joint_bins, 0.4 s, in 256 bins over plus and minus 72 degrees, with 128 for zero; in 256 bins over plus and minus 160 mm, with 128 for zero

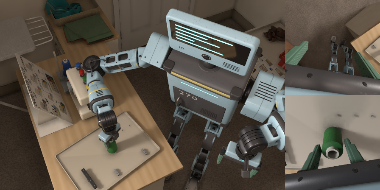R joints 68 64 -66 118 69 -86 148, 396 -316 90, 1 0 -100, -99 11 -1, 55. L joints -6 136 42 115 -49 79 -128, 388 254 406, 1 -1 -100, 7 -100 1, 110. Torso joints 469. Base. Camera 961 176 1430, -54 -30 -79, -50 87 1

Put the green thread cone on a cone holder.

129 129 129 129 129 126 128 82 128 128 128 128 128 128 128 255 128 128 128 128
